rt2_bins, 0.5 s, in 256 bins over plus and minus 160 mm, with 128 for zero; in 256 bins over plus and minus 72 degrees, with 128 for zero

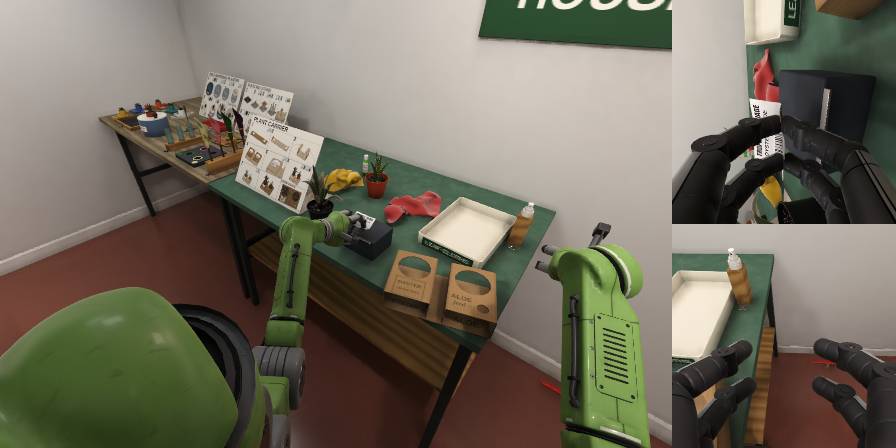R 791 10 1064, 82 6 -57, 7 -100 0, 50, tips 18 -33 146, 18 33 146, -18 33 146, -18 -33 147. L 693 512 981, 91 1 -42, -42 -1 -91, 0, tips 19 2 146, 18 -8 146, -18 -5 146, -18 5 146. Base. Head 42 36. Camera 99 61 1528, 60 54 -59, 67 -74 0

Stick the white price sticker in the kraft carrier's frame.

0 94 193 89 128 128 163 154 128 128 128 128 128 128 128 128 128 128 128 128 109 60 136 127 141 140 255 128 125 125 128 132 123 128 132 123 128 124 123 128 128 128 128 128
